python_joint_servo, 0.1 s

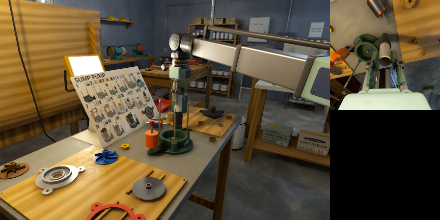R joints 23 97 170 167 0 -97 -9, 779 -305 161, 0 0 -100, -24 -97 0, 31. Torso joints 666. Base. Camera 372 487 406, 49 -81 -32, -86 -52 2
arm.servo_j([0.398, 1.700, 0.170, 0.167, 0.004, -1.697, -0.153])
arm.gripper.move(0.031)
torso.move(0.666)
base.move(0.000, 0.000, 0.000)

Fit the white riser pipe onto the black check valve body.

arm.servo_j([0.398, 1.691, 0.169, 0.167, 0.004, -1.689, -0.153])
arm.gripper.move(0.016)
